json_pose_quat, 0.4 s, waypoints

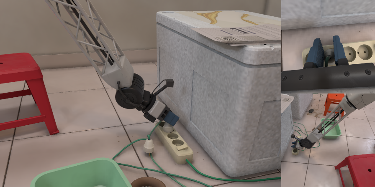R 862 -761 78, 46 -65 -60, -70 -68 19, 23. Camera 33 -1066 548, 81 43 -39, 47 -88 2
{"arm": {"position": [0.862, -0.761, 0.078], "rotation": [0.250, 0.840, -0.310, 0.368], "gripper": 0.023}}

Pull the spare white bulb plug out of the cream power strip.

{"arm": {"position": [0.848, -0.773, 0.081], "rotation": [0.143, 0.822, -0.364, 0.415], "gripper": 0.000}}
